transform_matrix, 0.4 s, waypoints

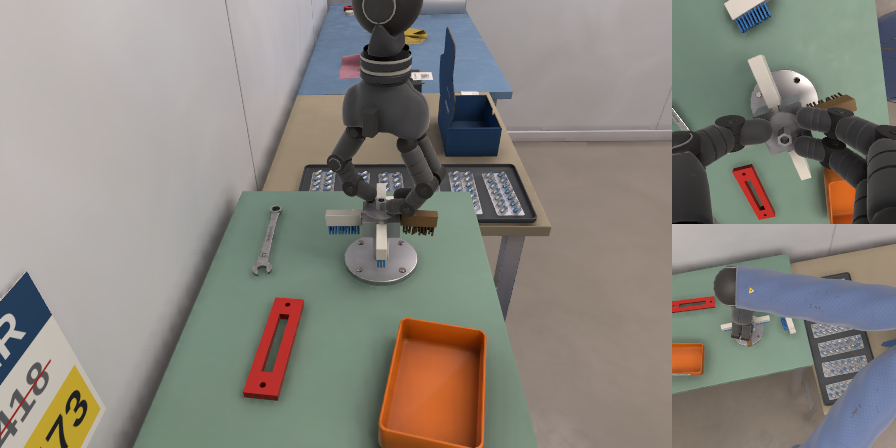R 560 -452 980, 1 1 -100, -70 71 0, 20, tips 0 -22 159, 15 20 160, -15 20 160. Base. Camera 767 70 1360, -20 -78 -59, -96 29 -5
matrix: -0.712 -0.702 0.009 0.560 -0.702 0.712 0.006 -0.452 -0.010 -0.002 -1.000 0.980; gripper: 0.020; thumb: 0.000 -0.022 0.159; index: 0.015 0.020 0.160; middle: -0.015 0.020 0.160
base: 0.000 0.000 0.000

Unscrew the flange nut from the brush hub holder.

matrix: -1.000 -0.013 0.008 0.556 -0.013 1.000 0.004 -0.447 -0.008 0.004 -1.000 0.979; gripper: 0.021; thumb: 0.000 -0.023 0.159
